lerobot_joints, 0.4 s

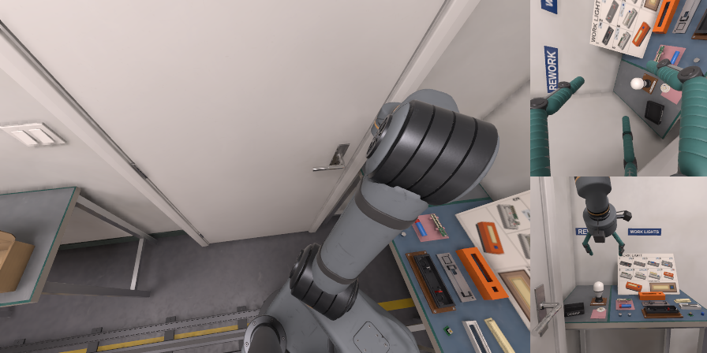R joints -78 68 16 115 -94 52 -46, 572 31 330, 58 -60 -55, -81 -39 -43, 126. Torso joints 825. Base. Camera -8 213 794, 40 34 -85, 64 -77 0
{"j1.pos": -77.8, "j2.pos": 67.8, "j3.pos": 15.9, "j4.pos": 114.9, "j5.pos": -94.4, "j6.pos": 51.7, "j7.pos": -46.4, "grip.pos": 99, "t1.pos": 824.7, "forward.pos": 0.0, "left.pos": 0.0, "turn_left.pos": 0.0}

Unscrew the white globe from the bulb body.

{"j1.pos": -77.0, "j2.pos": 70.6, "j3.pos": 15.8, "j4.pos": 113.6, "j5.pos": -89.9, "j6.pos": 44.6, "j7.pos": -29.5, "grip.pos": 70, "t1.pos": 824.7, "forward.pos": -0.1, "left.pos": 0.1, "turn_left.pos": 0.0}
